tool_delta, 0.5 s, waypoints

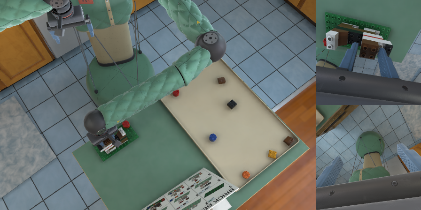R -318 886 660, 0 100 0, -97 0 -22, 110. L -244 1215 379, 0 100 0, -81 0 -59, 41. Camera 1335, -3 91 40, 100 3 0

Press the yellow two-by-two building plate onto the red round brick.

R500499500500500500500 L550439473501505494500
